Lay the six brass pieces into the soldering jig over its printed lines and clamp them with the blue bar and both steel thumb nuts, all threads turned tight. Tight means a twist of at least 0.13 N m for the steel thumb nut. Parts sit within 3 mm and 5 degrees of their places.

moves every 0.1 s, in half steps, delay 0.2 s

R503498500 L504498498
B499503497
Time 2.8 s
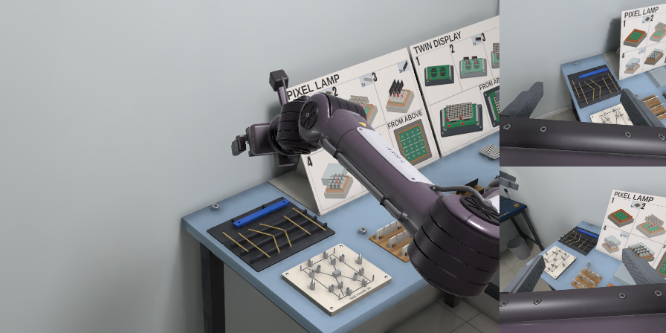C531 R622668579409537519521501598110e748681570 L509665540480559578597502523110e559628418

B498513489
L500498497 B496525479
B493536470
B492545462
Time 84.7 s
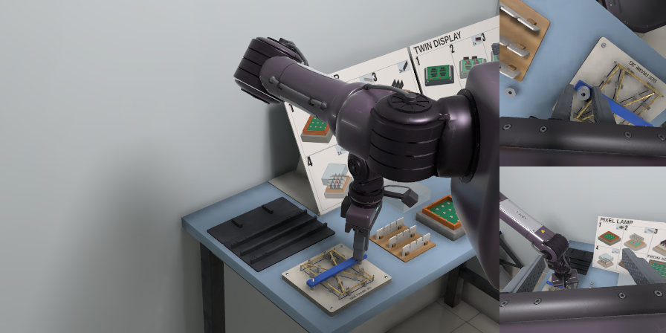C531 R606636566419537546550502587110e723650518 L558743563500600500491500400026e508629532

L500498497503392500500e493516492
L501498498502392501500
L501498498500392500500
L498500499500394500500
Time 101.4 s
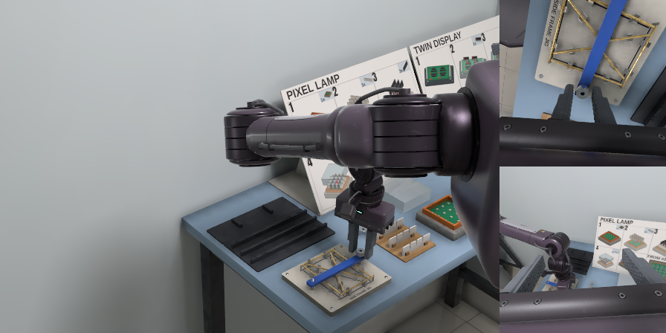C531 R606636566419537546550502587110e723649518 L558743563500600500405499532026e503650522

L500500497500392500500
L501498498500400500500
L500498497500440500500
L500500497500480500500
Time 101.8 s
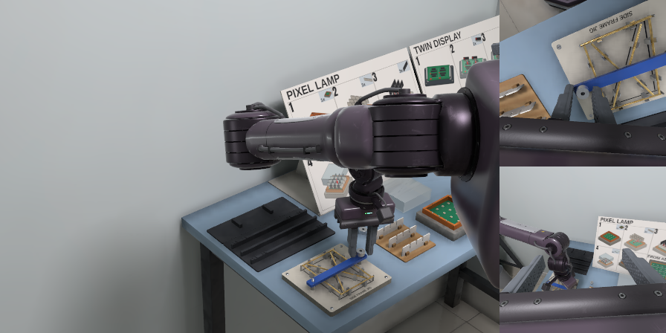C531 R606636566419537546550502587110e723649518 L558743563500600500409500458026e503653520

hold
L501498498500500500474
hold
hold
hold
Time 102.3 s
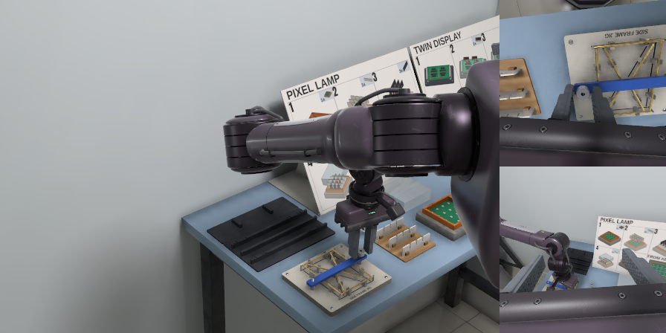C531 R606636566419537546550501587110e723649518 L558743563500600500411500455026e503653520

hold
hold
L501498498500508500500
L501498498500548500500
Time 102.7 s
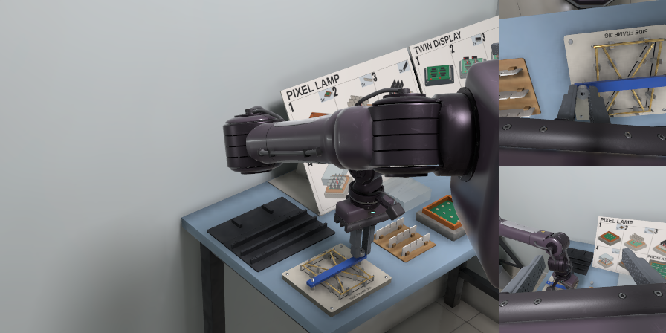C531 R606636566419537546550501587110e723649518 L558743563500600500411500455016e503653520

L501498498500588500500
L501498498500604500500e501482511
L501498498500606500500
L500498497500606500500
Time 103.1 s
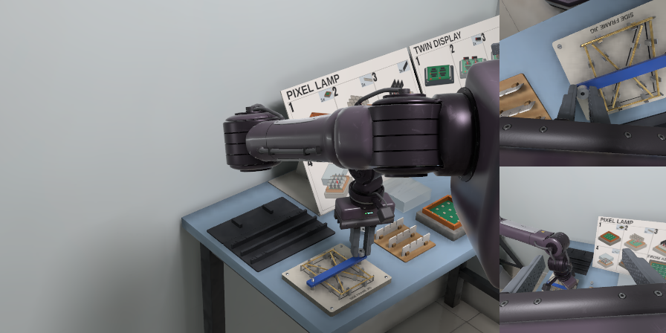C531 R606636566419537546550501587110e723649518 L558743563500600500400500509016e503651521

L500498497500608500500
L500498497500608500500e503478513
L500498497500608500500
L501498498500608500500
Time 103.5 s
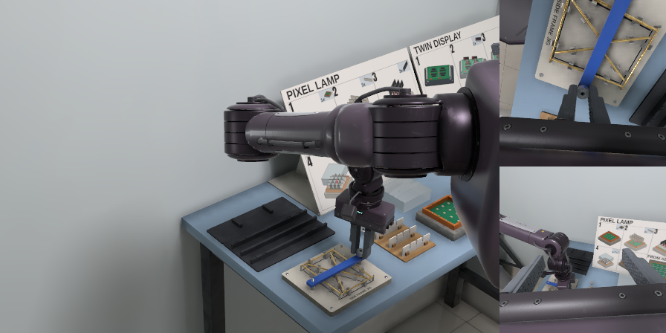C531 R606636566419537546550502587110e723649518 L558743563500600500432500573016e502647523

L501498498500608500500
L501498498500608500500
L500498500500608500500
L500498500500608500500e507480513
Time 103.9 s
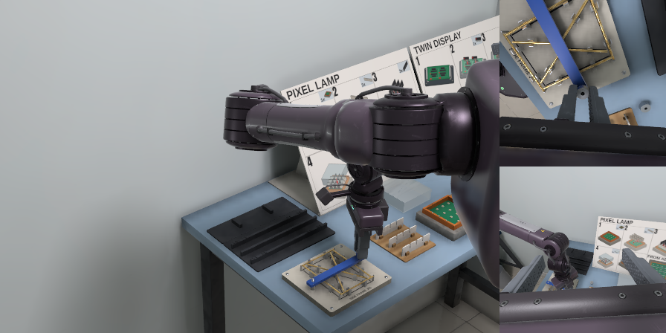C531 R606636566419537546550501587110e723649518 L558743563500600500519500598016e503643525

L500498500502608501500
L500498500502608501500
L500498500500608500500e507476513
L500498500500606500500
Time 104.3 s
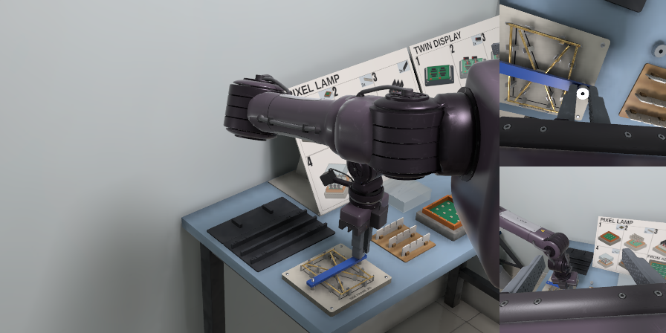C531 R606636566419537546550501587110e723649518 L558743563500600500585500552016e504639527

L500498500500606500500
L500498500500608500500
L500498500500608500500
L500498500500608500500e510474513
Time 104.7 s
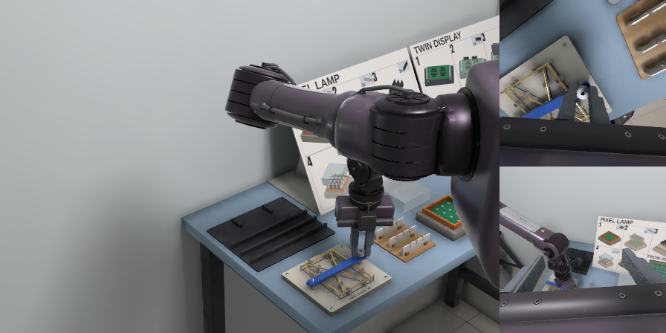C531 R606636566419537546550502587110e723649518 L558743563500600500598500483016e505635529

L501498498500608500500
L501498498500608500500
L501498498500608500500
L501498498500608500500e506492505
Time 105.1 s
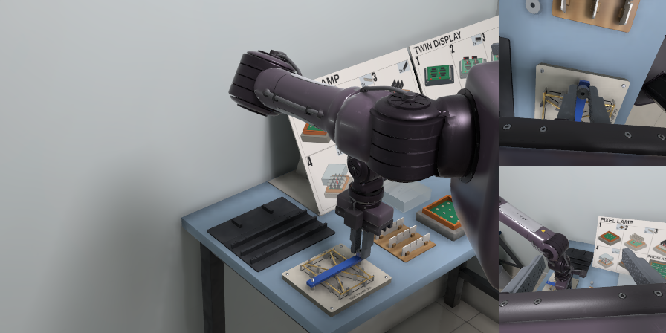C531 R606636566419537546550502587110e723650518 L558743563500600500544500410016e507630532

L501498498500608500500
L501498498500608500500
L501498498500600500510
L501498498500560500500
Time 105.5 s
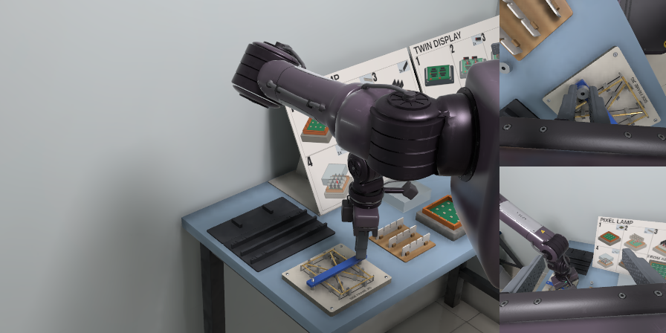C531 R606636566419537546550501587110e723649518 L558743563499600500463500407016e509626533

L501498498500520500500
hold
L498498496500500500500
hold
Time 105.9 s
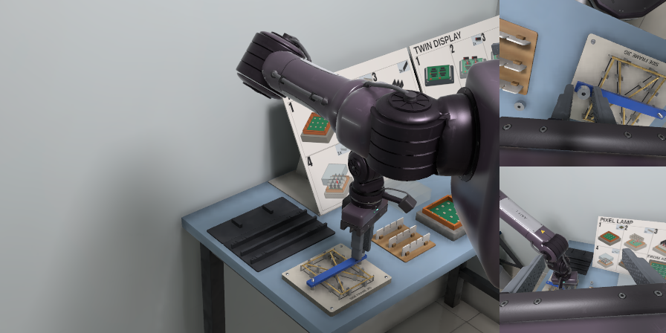C531 R606636566419537546550502587110e723649518 L559743563500600500439500421026e510625534

hold
hold
L500500500500454500500
L500500500500408500500
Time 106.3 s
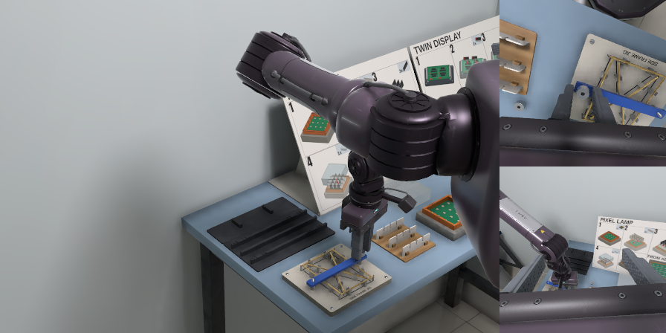C531 R606636566419537546550501587110e723649518 L558743563500600500439500421026e510625534

L497500497500394500500
L498500496500392500500
L500500497500392500500e495524493
L501500498503394500500
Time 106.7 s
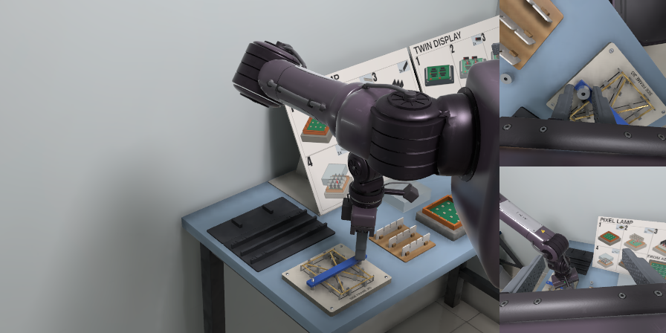C531 R606636566419537546550502587110e723649518 L558743563500600500511500401026e507630531

L501500498503394500500
L500500497500392500500
L498498499500392500500e498516496
L501498498500392500500
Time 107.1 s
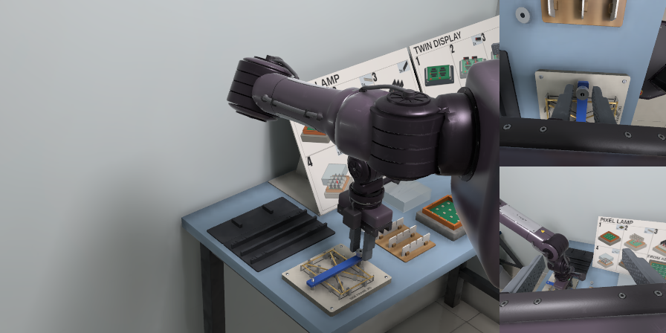C531 R606636566419537546550501587110e723649518 L558743563500600500581500441026e505635529

L501498498500392500500
L500500497500394500500
L498500499502394501500
L498498499502392501500
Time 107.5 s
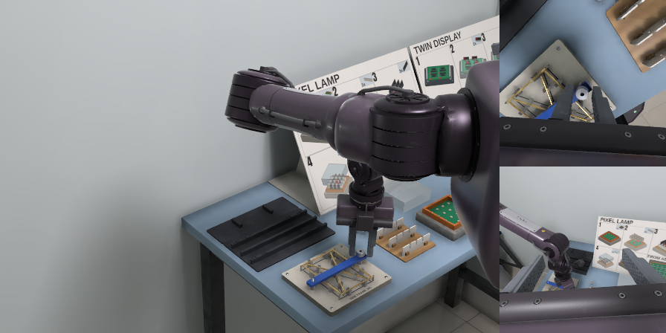C531 R606636566419537546550502587110e723650518 L558743563500600500598500520026e504640527

L501498498501392498500
L501500498500394500500e501514496
L500500497500394500500
L501498498500400500500
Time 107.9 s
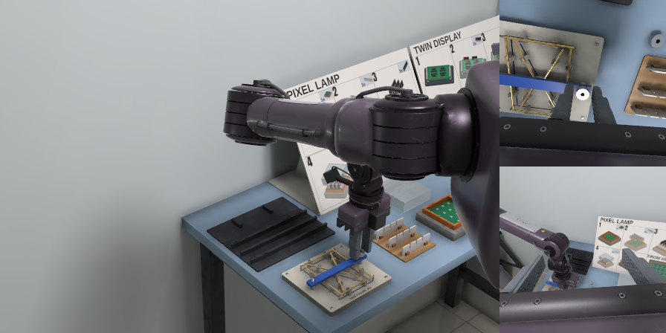C531 R606636566419537546550502587110e723650518 L558743563500600500560500580026e503644525

L500498497500438500500
hold
hold
L501500498500500500474
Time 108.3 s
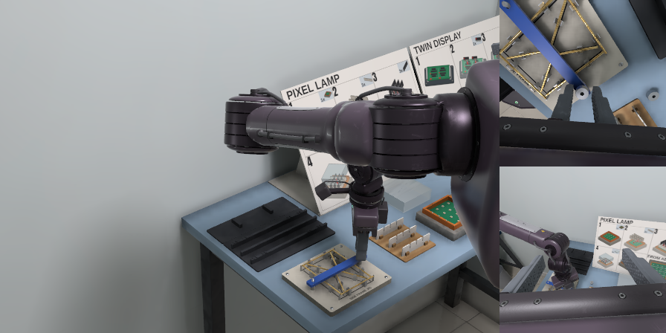C531 R606636566419537546550502587110e723649518 L558743563500600500506500600026e503646523

hold
hold
hold
hold
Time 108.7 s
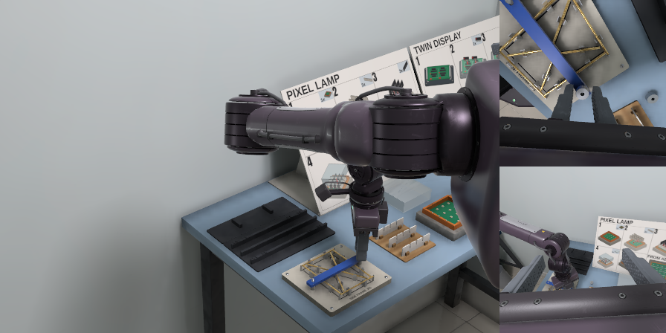C531 R606636566419537546550502587110e723649518 L558743563500600500505500600026e503646524

L498498499
L498498499500508500500
L498498499500546500500
L498498499500588500500e504482511
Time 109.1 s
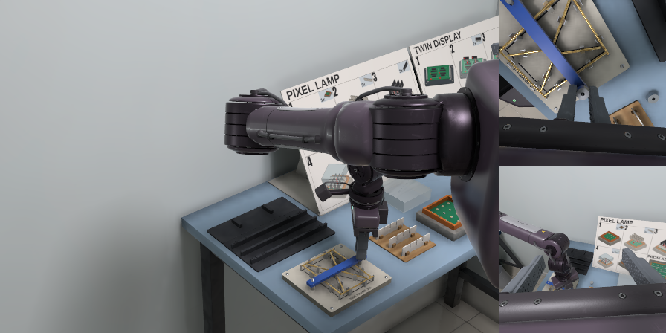C531 R606636566419537546550501587110e723649518 L558743563500600500506500600017e503646524

L498498499500604500500
L500498500502606501500
L500498500502608501500
L500498500500608500500e507478513
